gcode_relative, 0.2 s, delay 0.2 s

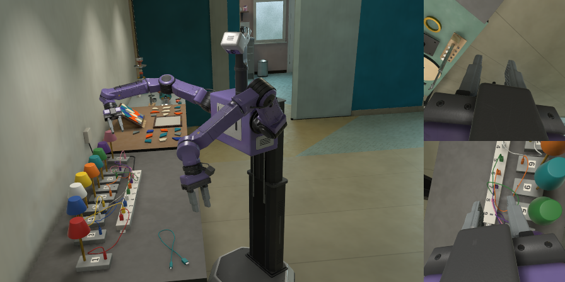R 532 -468 1116, 6 64 -77, 99 -15 -5, 41. L 540 406 1072, -2 27 -96, -100 -4 1, 40. Base. Camera 1105 1406 1757, -49 -79 -36, -84 54 -4

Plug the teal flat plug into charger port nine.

T2 G91 G1 X13.8 Y-16.5 Z-28.1 A7.1 B-0.1 C0.2 S39.7
